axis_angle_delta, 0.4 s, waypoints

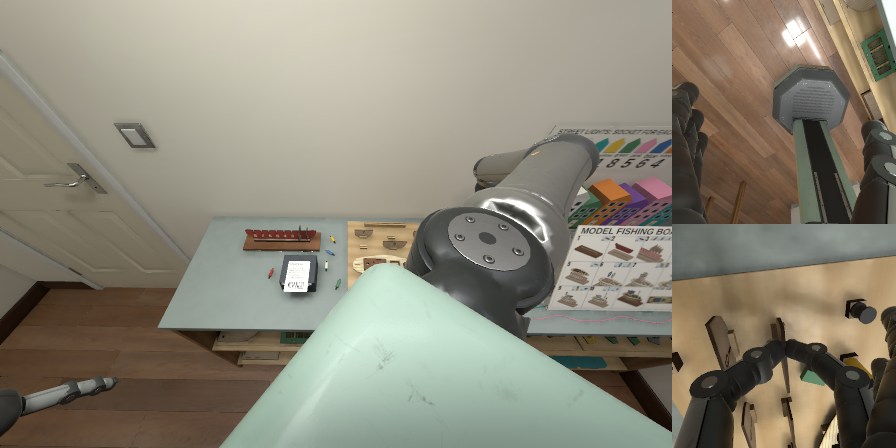R 50 -778 69, -10 13 -99, -59 79 17, 0, tips 0 -8 144, 23 82 143, 0 6 145, -23 82 143. L 432 221 303, 0 0 -100, 0 -100 0, 126, tips 0 76 145, 23 -74 147, 0 -74 147, -23 -74 147. Base. Head -51 49. Camera 102 -63 765, 41 -51 -75, -78 -63 0

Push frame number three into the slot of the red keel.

right position: 1.4 1.0 3.3; rotation: 0.00 0.05 1.00 2.4; thumb: 0.0 1.9 -1.0; index: 0.0 -0.4 0.2; middle: 0.0 -3.0 -1.9; ring: 0.0 -0.4 0.2
left rotation: -0.85 -0.49 -0.19 0.1
base: 0.0 0.0 0.0
head: 0.1 0.0
